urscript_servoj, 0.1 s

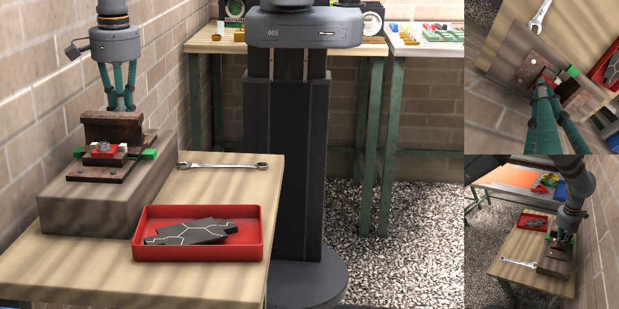R joints -7 59 50 85 -14 52 126, 482 -318 140, -1 0 -100, 19 98 0, 18. Torso joints 803. Base. Camera 1583 81 521, -92 -14 -37, -14 99 -1
servoj([-0.1286, 1.0271, 0.8775, 1.4880, -0.2522, 0.9101, 2.2015])
rq_move(220)
set_torso([0.803])
set_base([0.000, 0.000, 0.0000])

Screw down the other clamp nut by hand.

rq_move(192)
